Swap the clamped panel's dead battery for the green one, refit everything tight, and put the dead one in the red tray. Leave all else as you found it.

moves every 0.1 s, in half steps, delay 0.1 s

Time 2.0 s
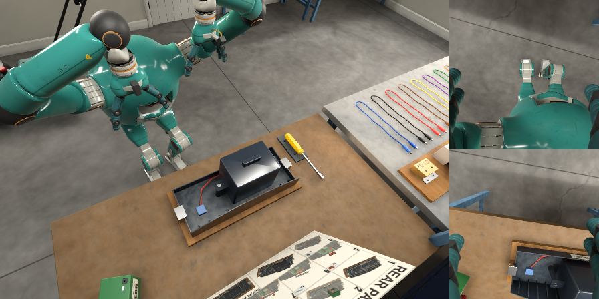C556 R442622359500600500576500565126t500425646i512574647m488574647e379601341 L485622419501600500425501434126t500575645i512426647m488426647e526600468

hold
R500496500 L500498500
R500490500e498488504 L500490500e496488504
R498480502e494476506 L498478502e494476508
R498470502e494468506 L498470502e494466508
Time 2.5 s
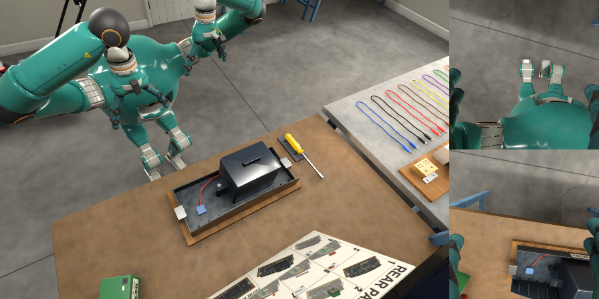C556 R442620360500600500576500565126t500425646i512574647m488574647e379598342 L485619419501600500425500434126t500575645i512426647m488426647e525598469

R498462502e496462506 L500464502e494462506
R500454500e498458508 L500456500e492458506
R500446500e502456510 L500446500498500498500e490454502
R500450500498500500500e500456510 L500448500e490454502
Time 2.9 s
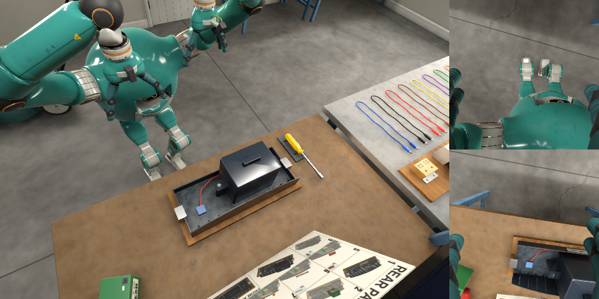C556 R442610360500600500576500565126t500425646i512574647m488574647e379589344 L485609419501600499425501434126t500575645i512426647m488426647e523589470

R500458500e498458508 L500458500e492458504
R500460500e496460506 L500460500e494460504
R500458500e496458506 L500458500e494458504
R500456500500500498500e496456506 L498456500e494456506
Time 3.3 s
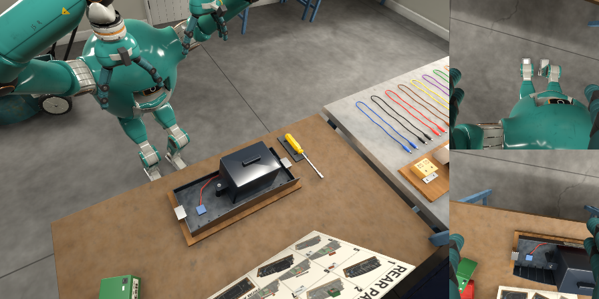C556 R442600360500600499576500565126t500425646i512574647m488574647e379579346 L485600419502600499425501434126t500575645i512426647m488426647e521579471

R500454502e496456508 L498456500e494456506
R498458502e496458508 L500460502e494458506
R498458500e498460506 L500458502e494460506
R500458500e498460506 L500458500e494460504
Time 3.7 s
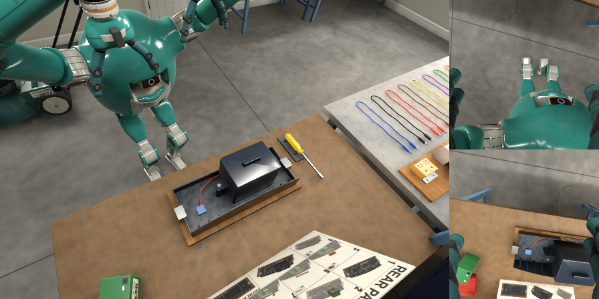C556 R441590360501600499576499565126t500425646i512574647m488574647e378570347 L484590420501600499425501434126t500575645i512426647m488426647e520570472

R500460502e498458506 L498460500e494458504
R500458502498500500500e498456508 L498460502e494458506
R498456502e498456508 L498456502498500498500e494458506
R498456502e496458508 L500456502e494456504
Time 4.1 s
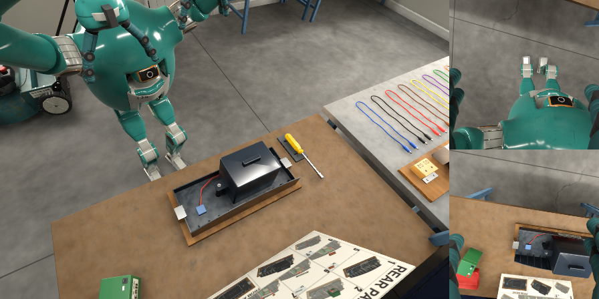C556 R441581361501600499576500565126t500425646i512574647m488574647e377561349 L484581420502600499425501434126t500575645i512426647m488426647e519560473

R498454500e496456510 L500454500e492456506
R500456500e496456510 L498456500e490456506
R500458502e496458510 L498460502e490456508
R500456502e494456514 L500456502e488456510
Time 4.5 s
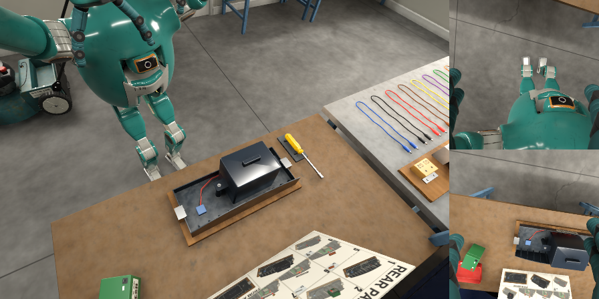C556 R441571361501600499576500565126t500425646i512574647m488574647e377551351 L484571420502600498425501434126t500575645i512426647m488426647e517551475

R498456500e494456518 L500456500e484456510
R500464498e494462518 L502464498e484460510
R502472496e494464522 L502472498e482462514
R504480496e493466526 L504480496500500500500e478464518
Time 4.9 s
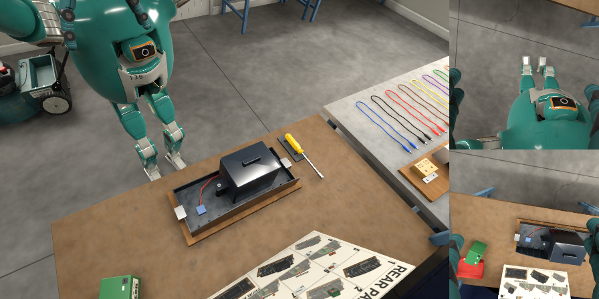C556 R441562361501600499576500565126t500425646i512574647m488574647e376542356 L484562420502600498425501434126t500575645i512426647m488426647e513541477

R506494494502500500500e498480518 L506492494502500502500e484480508
R508506492502500502500 L508502492e498500498
R506508492502500502500 L506506494502500502500e504506494
Le498496500
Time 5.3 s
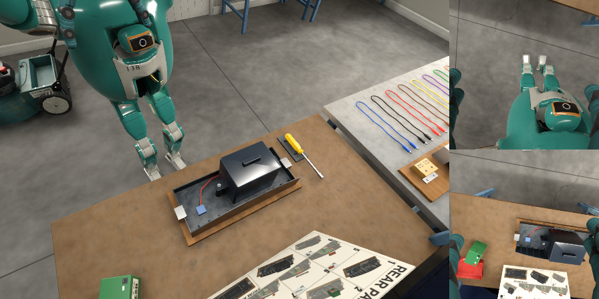C556 R443564359499600501576500565126t500425646i512574647m488574647e377540358 L485563418500600501425501434126t500575645i512426647m488426647e512540478

hold
R494492506
L498496502
hold
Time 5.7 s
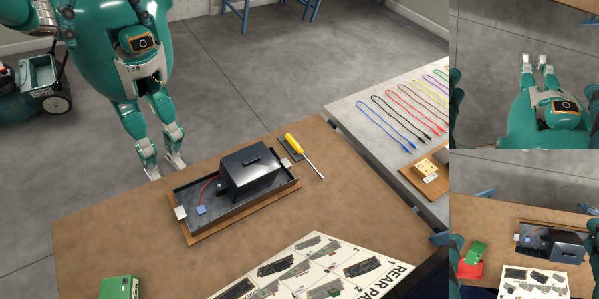C556 R442562359500600500576500565126t500425646i512574647m488574647e376540358 L485562419500600500424500434126t500575645i512426647m488426647e511539478

hold
hold
hold
L498498502
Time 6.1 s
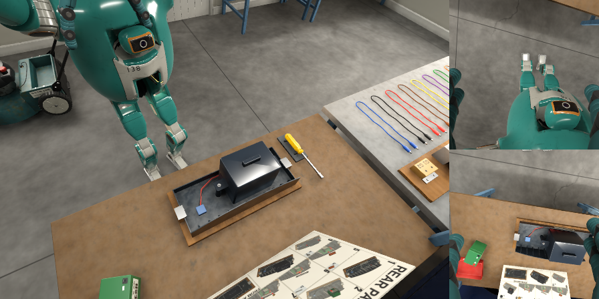C556 R442562359500600500576500565126t500425646i512574647m488574647e376540358 L485562419500600500424500434126t500575645i512426647m488426647e511539478

hold
B504502498
B514507493
B526513486
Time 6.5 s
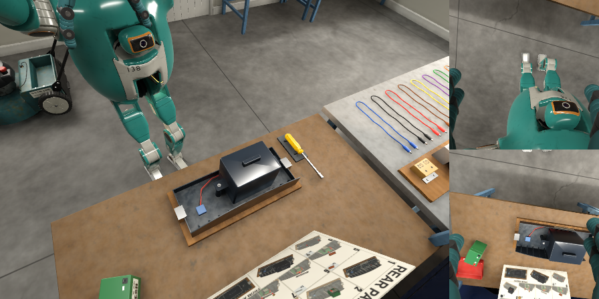C556 R442562358501600500577499564126t500425646i512574647m488574647e378540357 L486562418501600500424501435126t500575645i512426647m488426647e514539476

B536519481
B545523476
B551526473
B555528471
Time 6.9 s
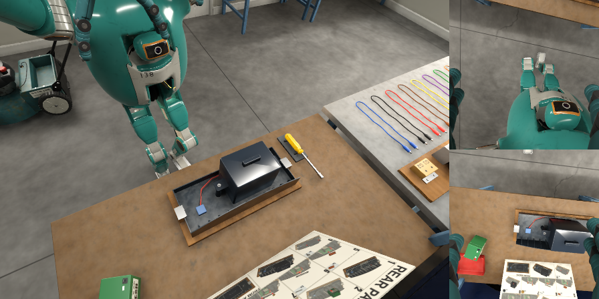C556 R454562349500600500580500560126t500425646i512574647m488574647e386540353 L501562405501600500420501440126t500575645i512426647m488426647e528539465

B557529470
B555527471
B551525473
B544522476
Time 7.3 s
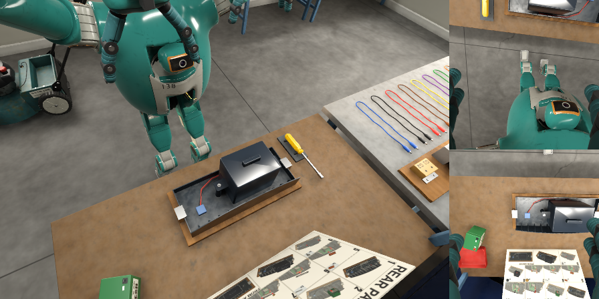C556 R471563332500600500586500552126t500425646i512574647m488574647e405540341 L523562383500600500415500448126t500575645i512426647m488426647e558539438

B536519481
B526514486
B515508492
hold
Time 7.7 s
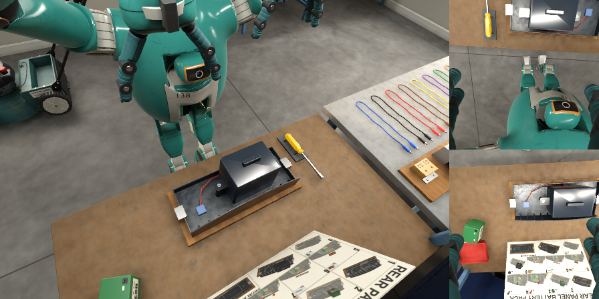C556 R478562323500600500588500548126t500425646i512574647m488574647e412539336 L532562372500600500412500452126t500575645i512426647m488426647e569539426

hold
hold
hold
hold
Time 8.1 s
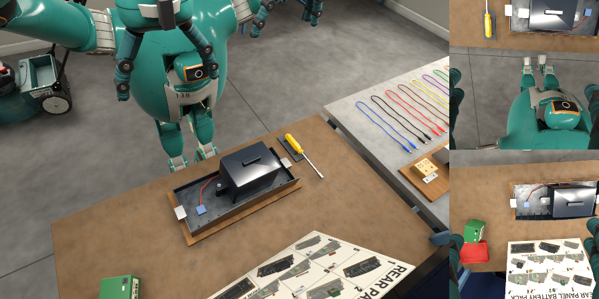C556 R476562324501600500588499548126t500425646i512574647m488574647e412539336 L531562373501600500412501452126t500575645i512426647m488426647e569539426

hold
hold
hold
hold
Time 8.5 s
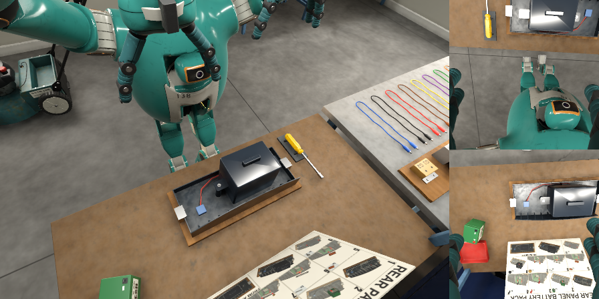C556 R477562324500600500588500548126t500425646i512574647m488574647e412539336 L531562373501600500412500452126t500575645i512426647m488426647e569539426

hold
R470536493500478500500t500506500i500494500m500494500e456506497 L510522482494504508500t500493500i500507500m500507500e512504514
R438572487500456500500t500512500i500488500m500488500e414514496 L521546464484510514500t500488500i500512500m500512500e528518523
R422586484500446500500e404530490 L531570445472516521500t500488500i500512500m500512500
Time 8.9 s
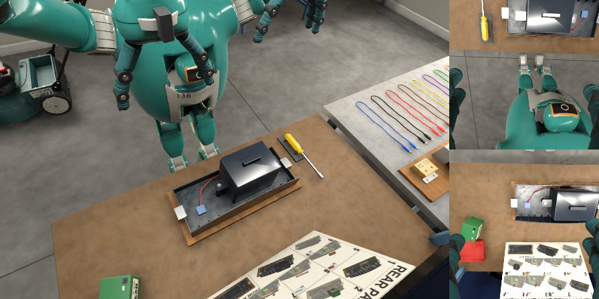C556 R470570322500600500579500561120t500431646i512568647m488568647e403541336 L533567369495600495411493455119t500569646i512433647m488433647e572541428

R424586484500444500500t500510499i500490499m500490499e410544488 L539584433461522525500t500490500i500511500m500511500
R428590484502444500500t500507500i500489500m500489500e414552490 L543584431452526521500t500493500i500511500m500511500
R426588486500444500500t500506500i500489500m500489500e418548500 L539572439446528515500t500495500i500511500m500511500
R424586486500444500500t500505500i500488500m500488500 L529562449442528511500t500495500i500511500m500511500e549576559
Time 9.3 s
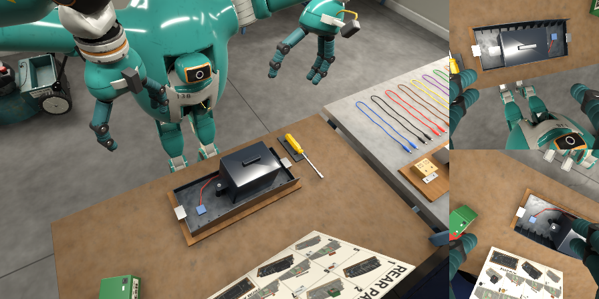C556 R456587319500600500551500586098t500441646i512556647m488556647e388549334 L540583355478593470408470475097t500559646i512445647m488445647e582552434

R422584486500444500500t500506500i500489500m500489500 L521552456438528505500t500494500i500511500m500511500e541572563
R426586484500446502500t500507500i500488500m500488500 L515546464438526501500t500492500i500511500m500511500e531560565
R434578485500450502500t500508500i500488500m500488500 L509536472438522499500t500492500i500511500m500511500e523550566
R460548493500470500500t500509500i500495500m500495500 L504530480438518499500t500491500i500505500m500505500e517546566
